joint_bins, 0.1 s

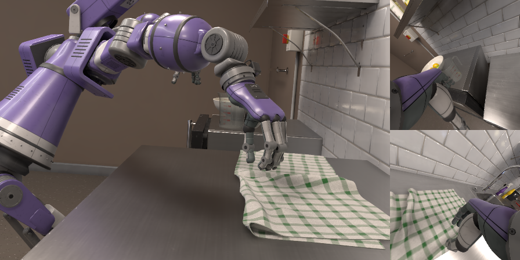R joints 91 117 -89 35 109 -50 16, 4 -879 979, 0 0 -100, -7 -100 0, 38, tips 15 19 124, 21 70 125, 4 73 125, -12 73 122. L joints 140 8 -82 101 73 -98 91, 475 -96 1074, 0 0 -100, -100 0 0, 96, tips 15 12 123, 21 -106 124, 4 -106 125, -13 -107 122. Torso joints 359. Camera -613 -1390 1144, 66 74 -15, 75 -66 6

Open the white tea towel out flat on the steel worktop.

124 126 136 131 126 127 125 91 128 132 127 128 126 128 128 128 128 128 128 128 128 128 128 128 128 128 128 255 128 128 128 128 128 128 128 128 128 128 128 128 128
